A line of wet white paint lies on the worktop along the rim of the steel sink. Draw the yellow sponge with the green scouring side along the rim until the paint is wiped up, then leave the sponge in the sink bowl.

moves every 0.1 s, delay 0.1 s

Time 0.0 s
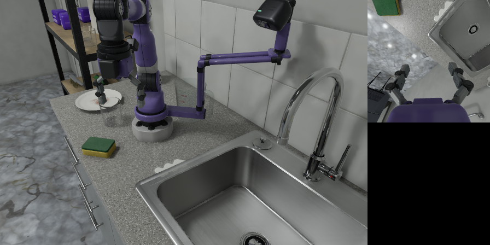C533 R464578387500600500598500479082

hold
R497502502500498500500
R492505504500494500500
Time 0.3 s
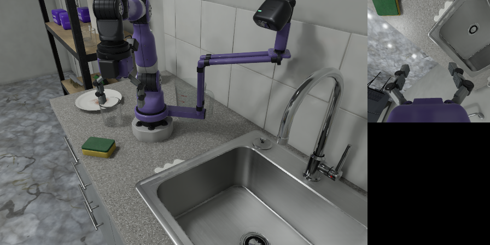C533 R464578387500600500598500480082

R483510509500488500500
R474516515500482500500
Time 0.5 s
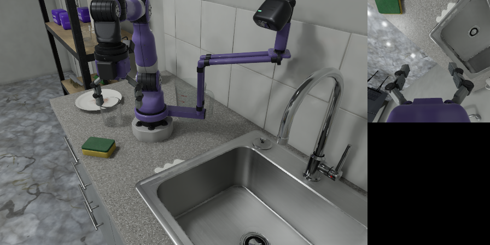C533 R461579389500600500599500486081

R469520520500477500500
R468522523500474500500
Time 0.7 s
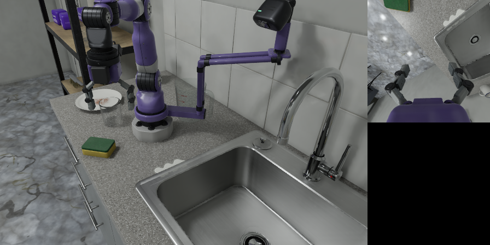C533 R455584392500600500600500501081

R469521526500473500500
R470522528500472501500
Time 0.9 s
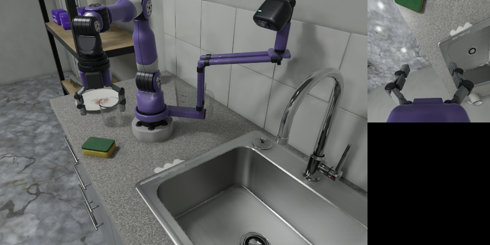C533 R448589397501600500598499521081

R473523529500472501500
R476523531501473501500
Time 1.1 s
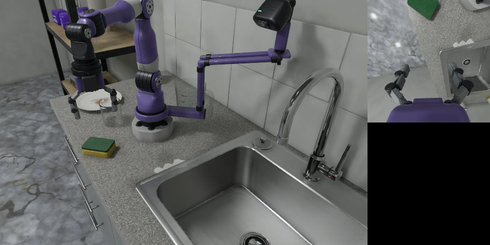C533 R441594404501600499591499542081

R479523532501473501500
R481523532500473502500
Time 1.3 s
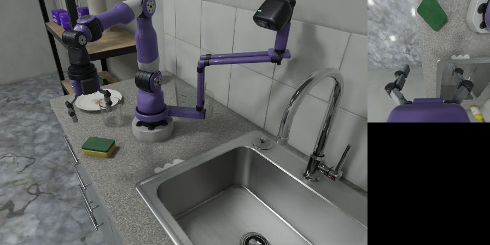C533 R436599410501600500581499559081

R484525532500472502500
R487526532501472501500
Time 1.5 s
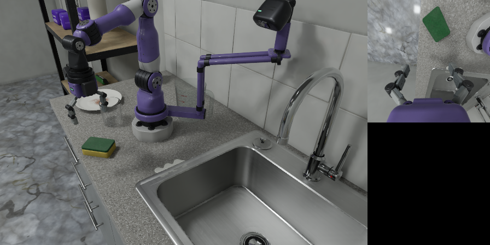C533 R432604417501600499567500575081

R490531529501473501500
R493536525501475501500
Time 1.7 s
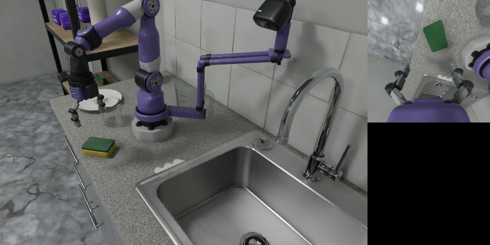C533 R429610424501600499549500587081

R496536518501480501500
R498532510501486501500
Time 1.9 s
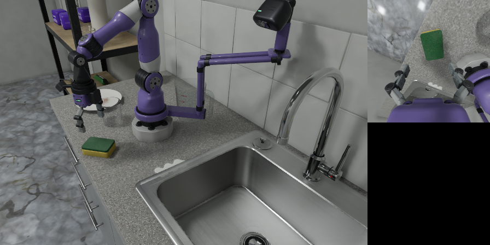C533 R428619429501600500533500594081

R500521504501492501500
R500508501500497501500
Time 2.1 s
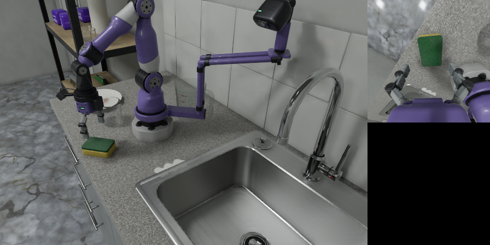C533 R428625431501600500524500597081

R500501500
hold
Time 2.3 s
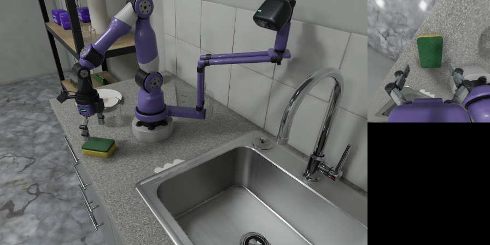C533 R428626431500600500523500597081

hold
R500506501
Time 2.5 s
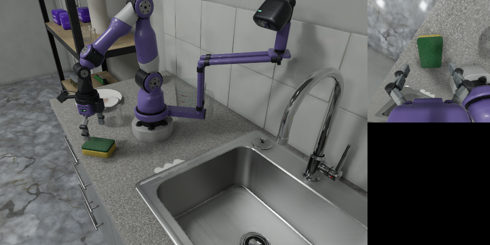C533 R428626431500600500523500597081

R500515502
R500522503
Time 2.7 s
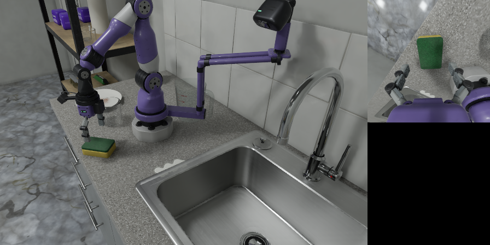C533 R428628431500600500523500597081

R500526502
R500524501
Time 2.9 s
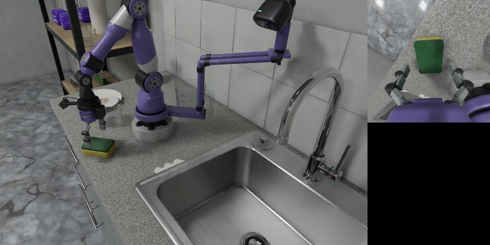C533 R427634432500600500523500597081

R500519500500500500460
R500512500500500500460
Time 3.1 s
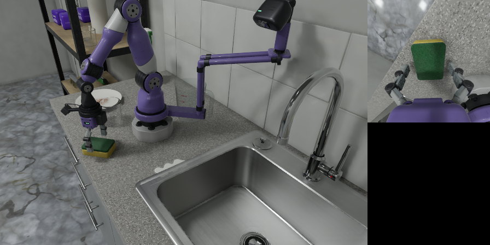C533 R428639432500600500523500597081

R500505500500500500460
R500501500
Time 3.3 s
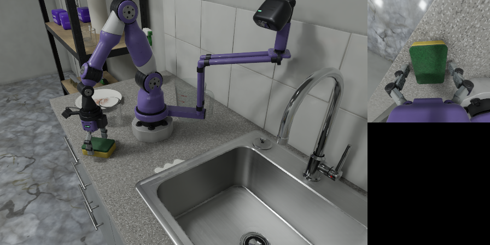C533 R428641432500600500523500597081

hold
R500500500500500500469
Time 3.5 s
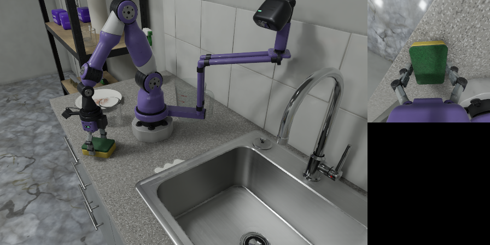C533 R428641432500600500523500597061

hold
R500502500500500500493
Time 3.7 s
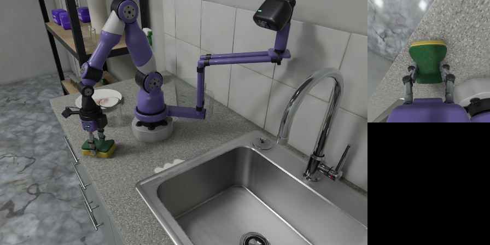C533 R427640432500600500523500597044

hold
hold
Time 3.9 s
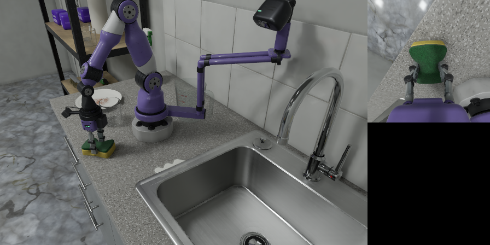C533 R427640432500600500523500597039

R500491499
R500480497
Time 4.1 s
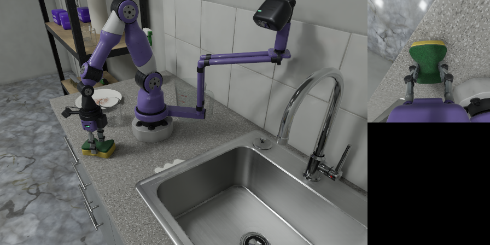C533 R427640432500600500523500597039

R504474487500495500500
R511473477500490500500
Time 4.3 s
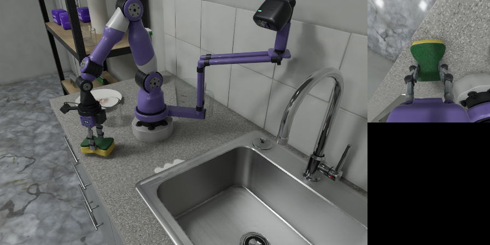C533 R428635430500600500522500597038

R524483467500484500500
R535495461500479500500
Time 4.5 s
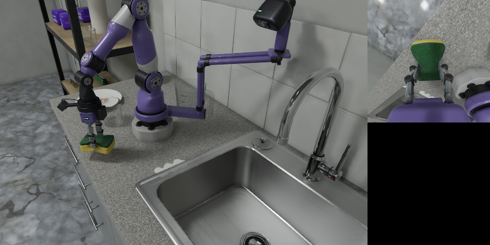C533 R431629425499600500513500599038

R543500462500478499500
R549500467500478499500
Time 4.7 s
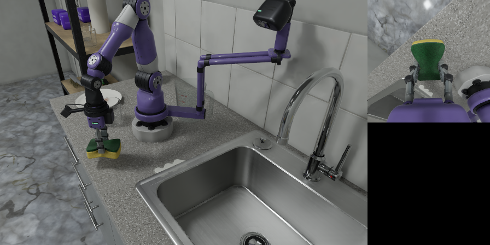C533 R439629416499600501497499600038

R553500473499477499500
R555501478499477498500
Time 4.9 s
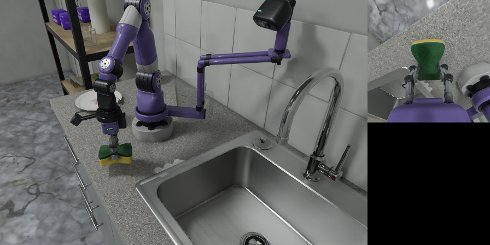C533 R451629409498600501480499598038

R555501485499478498500
R553502491500480499500
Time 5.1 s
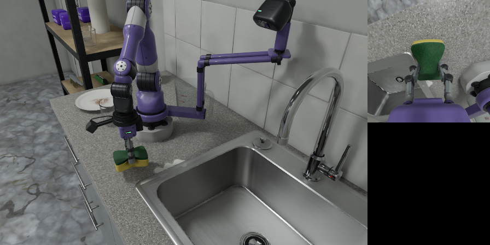C533 R462629405499600501464499593038

R542506496500485499500
R528509500500490498500
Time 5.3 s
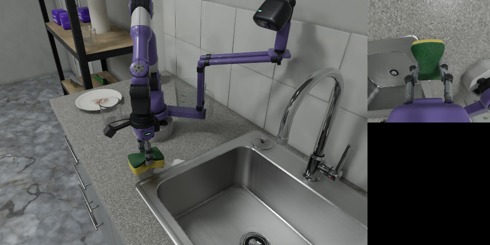C533 R473630404498600501451499587038

R514507501500495498500
hold
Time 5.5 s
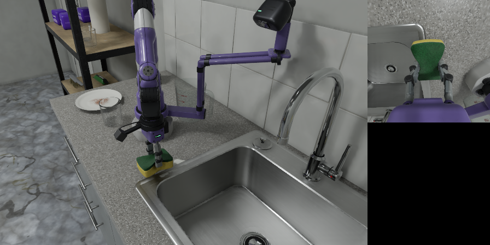C533 R478632404499600501446499584038

R501500500499499499500
hold
